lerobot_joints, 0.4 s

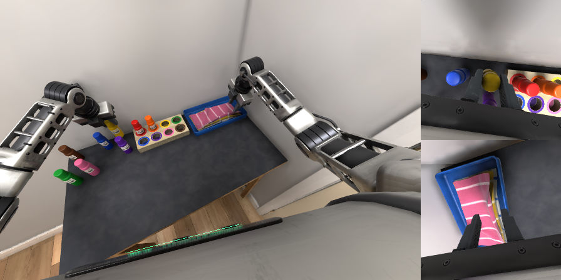R joints 44 23 -31 75 -144 88 -83, 580 -223 875, 28 7 -96, -93 -24 -29, 36. L joints 41 37 -35 83 38 -82 31, 572 307 885, 38 6 -92, 15 -99 -1, 29. Torso joints 452. Base. Head -12 55. Camera 111 -15 1314, 56 -12 -82, -21 -98 0
{"right_j1.pos": 43.6, "right_j2.pos": 23.0, "right_j3.pos": -30.9, "right_j4.pos": 74.8, "right_j5.pos": -144.3, "right_j6.pos": 88.1, "right_j7.pos": -83.3, "right_grip.pos": 33, "left_j1.pos": 41.4, "left_j2.pos": 36.8, "left_j3.pos": -35.3, "left_j4.pos": 82.6, "left_j5.pos": 37.9, "left_j6.pos": -82.2, "left_j7.pos": 30.9, "left_grip.pos": 26, "t1.pos": 452.0, "forward.pos": 0.0, "left.pos": 0.0, "turn_left.pos": 0.0, "pan.pos": -11.9, "tilt.pos": 55.0}

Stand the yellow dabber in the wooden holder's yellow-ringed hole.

{"right_j1.pos": 43.6, "right_j2.pos": 23.0, "right_j3.pos": -30.9, "right_j4.pos": 74.8, "right_j5.pos": -144.3, "right_j6.pos": 88.1, "right_j7.pos": -83.3, "right_grip.pos": 33, "left_j1.pos": 47.5, "left_j2.pos": 38.3, "left_j3.pos": -34.9, "left_j4.pos": 87.1, "left_j5.pos": 41.4, "left_j6.pos": -90.4, "left_j7.pos": 32.0, "left_grip.pos": 22, "t1.pos": 451.7, "forward.pos": 0.0, "left.pos": 0.0, "turn_left.pos": 0.0, "pan.pos": -12.0, "tilt.pos": 55.0}
